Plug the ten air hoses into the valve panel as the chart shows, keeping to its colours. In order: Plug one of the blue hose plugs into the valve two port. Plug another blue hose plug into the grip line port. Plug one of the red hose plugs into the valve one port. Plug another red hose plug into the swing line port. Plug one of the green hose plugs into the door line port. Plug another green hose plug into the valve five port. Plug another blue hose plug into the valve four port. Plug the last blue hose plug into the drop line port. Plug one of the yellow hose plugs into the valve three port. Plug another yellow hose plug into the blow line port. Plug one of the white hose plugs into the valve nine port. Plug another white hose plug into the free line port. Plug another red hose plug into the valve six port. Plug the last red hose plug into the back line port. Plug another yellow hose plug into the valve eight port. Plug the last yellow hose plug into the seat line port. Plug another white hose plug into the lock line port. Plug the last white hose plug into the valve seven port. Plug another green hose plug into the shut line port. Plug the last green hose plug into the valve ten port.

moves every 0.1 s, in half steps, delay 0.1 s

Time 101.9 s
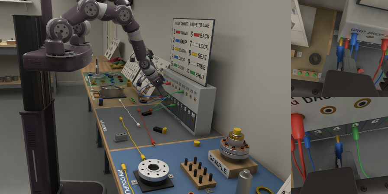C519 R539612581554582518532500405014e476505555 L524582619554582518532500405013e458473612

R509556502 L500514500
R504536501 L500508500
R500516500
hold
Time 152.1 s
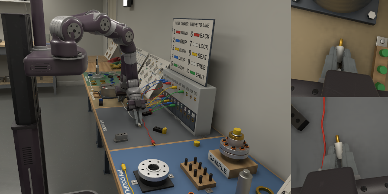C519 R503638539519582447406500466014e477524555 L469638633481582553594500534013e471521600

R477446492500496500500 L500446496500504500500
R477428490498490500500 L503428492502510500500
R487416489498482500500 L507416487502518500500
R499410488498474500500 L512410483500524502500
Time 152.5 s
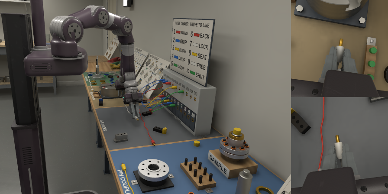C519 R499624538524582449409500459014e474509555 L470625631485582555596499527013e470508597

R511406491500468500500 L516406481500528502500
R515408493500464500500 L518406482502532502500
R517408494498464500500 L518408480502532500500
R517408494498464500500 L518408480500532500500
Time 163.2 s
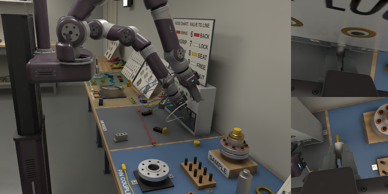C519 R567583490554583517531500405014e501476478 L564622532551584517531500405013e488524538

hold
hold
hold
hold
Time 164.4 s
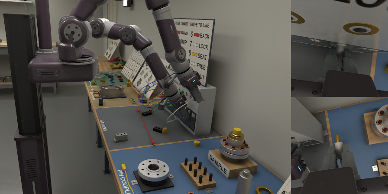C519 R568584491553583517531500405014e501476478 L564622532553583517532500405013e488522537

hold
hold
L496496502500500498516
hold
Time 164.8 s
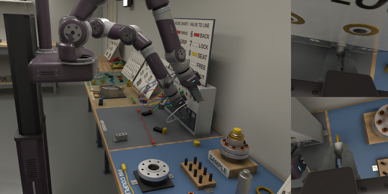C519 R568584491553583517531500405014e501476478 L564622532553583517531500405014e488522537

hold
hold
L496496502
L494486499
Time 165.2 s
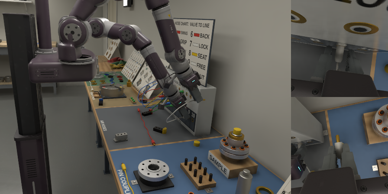C519 R568584491553583517531500405014e501476478 L564622532553583517532500405029e488522537

L490472499
L486452497
L478432496
L473412493
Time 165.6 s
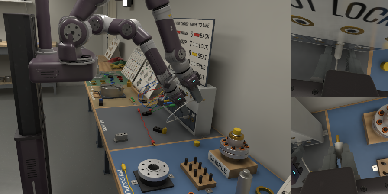C519 R568584491553583517531500405014e501476478 L562612531554583517531499405029e487511536

L469400493
R496496504 L467394493
R493498513 L466396499502498500500
R487502533 L465404511502498498500
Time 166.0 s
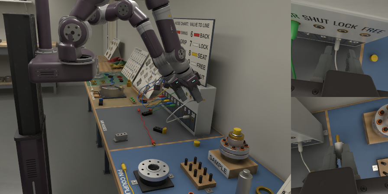C519 R567584492553583517531500405014e501476478 L556591530554582517531499405029e482490536

R480504558 L465418529503500494500
R474506582 L464434557505500490500
R471510596500498500500 L464448581505498486500
R471514596 L464460597506498482500
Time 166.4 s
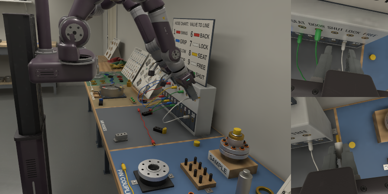C519 R563586507553583517531500405014e496479488 L549577540560578520531500405029e475475542

R476522584 L464466599506500480500
R486530561 L467470593506500482500
R494530538 L472474580506498484500
R500524516502498498500 L478480560505498488500
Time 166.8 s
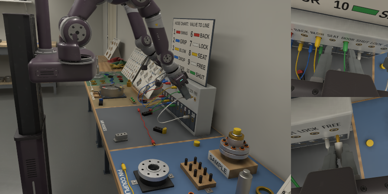C519 R560592520553583517531500405014e497484496 L543570559570568522531499405029e470469552

R502514504 L484486537505500492500
R500506498500500500500 L492492517
R498500498
hold
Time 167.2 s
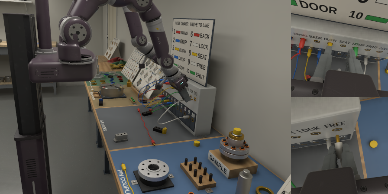C519 R561594521553583518532500405014e497486497 L542568564572565524531500405029e468468555

hold
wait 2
R502496500500500498500 L496498500
R506496501
R508498501
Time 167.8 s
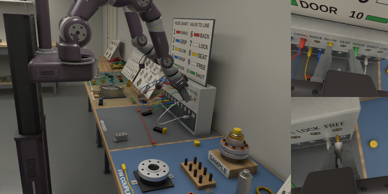C519 R562594521554582518532500405014e498486497 L542568564572566524531500405029e468468555

R508498503
R508498503
R508498503
R510498503
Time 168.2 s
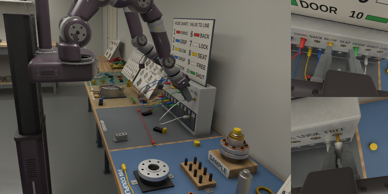C519 R564594521554583518532500405014e499487497 L542568564572566524531500405029e468468555

R510496505
R512496505
R514496505
R518494506
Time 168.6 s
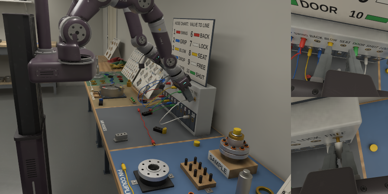C519 R565594522553583518532500405014e500488497 L541568564572565524531500405029e469468555

R516494506
R515494508502500496500
R517494508
R521494508
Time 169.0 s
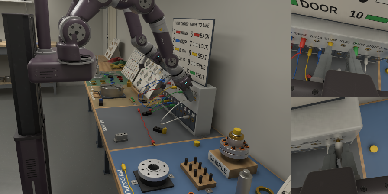C519 R566594522552583518532500405014e500488497 L541568564572565524531500405029e469468555

R523494508
R525494510
R525494510
R521492508
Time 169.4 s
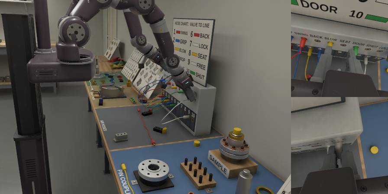C519 R567594523552584518532500405014e501488497 L541568564572565524531500405029e469468555

R525492510
R527490511
R531490511
R533490513
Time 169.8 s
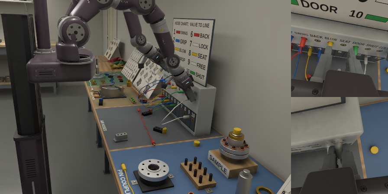C519 R567594523551584518532500405014e502489498 L541568564572565524531500405029e469468555

R535490513
R504502502500500500500
hold
hold
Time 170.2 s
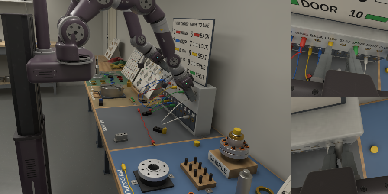C519 R567594523550585518532501405014e502488498 L541568564572565524531500405029e469468555

hold
hold
hold
R502500500
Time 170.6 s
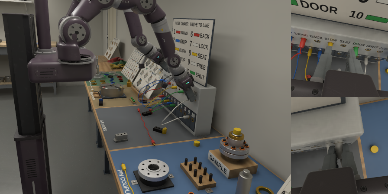C519 R567594523550585518532501405014e502488498 L541568564572565524531500405029e469468555

R496500500
hold
hold
hold
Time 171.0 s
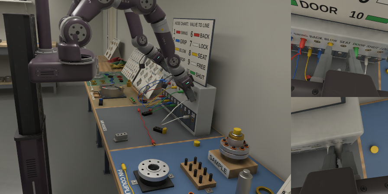C519 R567594523551584518532500405014e501488497 L542569565572566524531500405029e469468555

R496500500500500500516
hold
hold
R498498500
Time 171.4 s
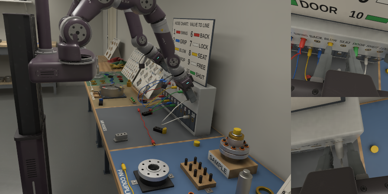C519 R567594523551584518532500405030e501488497 L542568564572566524531500405029e468468555

R494490499
R490474497
R482450494500502500500 L496494500500498500500
R475426490500504500500 L492486501500496500500
R473404487500510500500 L488472503500492502500
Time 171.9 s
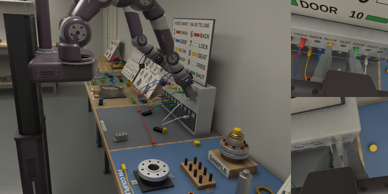C519 R565587522551584517531501405030e498479496 L542568564571566524532500405029e468467554

R473392487500520500500 L481454506500486502500
R475396486500526500500 L479442508500482502500
R479408486498526500500 L479438510498480504500
R481416484498526500500 L477438510498480504500
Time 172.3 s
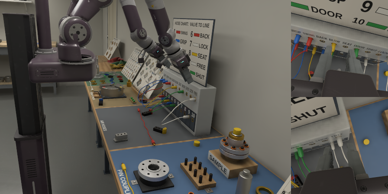C519 R560565519553584510517501402030e491458496 L538558566568567531542500409029e461459554

R472418481498530500500 L467440511500478504500
R458420476500532500500 L454442514500474504500
R437440466500534500500 L430456517498472504500
R418462456498534500500 L408474521495468506500
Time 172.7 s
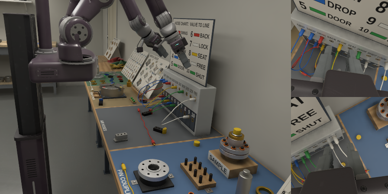C519 R554548515555584499496501400030e478448493 L531546568560569540556500417029e452450554

R405482449498536500500 L393490526495466506500
R401496444498536500500 L387500527497466506500
R407512447498534500500 L391510528497466506500
R416526452498534502500e476498500 L403520525495466506500
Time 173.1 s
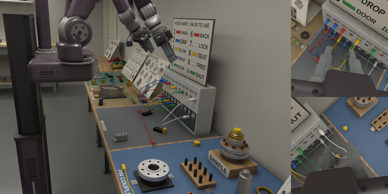C519 R534545504554583485471501404030e466443490 L508544573547573550574499432029e442445554

R435552462498536502500 L428540519495466506500
R457578472498536502500 L450560513495468506500
R475598484498536500500 L469576509496472504500
R483608488498534500500 L481584506496474504500
